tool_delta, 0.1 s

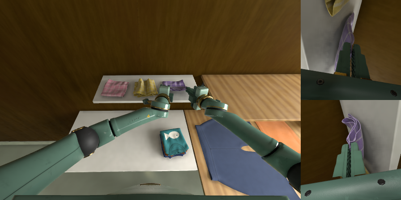R 209 451 482, -26 31 91, 1 95 -32, 3. L 90 453 490, 25 31 92, 1 -95 32, 5. Base. Head 0 48. Camera 1660, 0 74 67, 100 0 0

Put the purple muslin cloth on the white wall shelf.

R499507499502500499497 L499492498497500501495
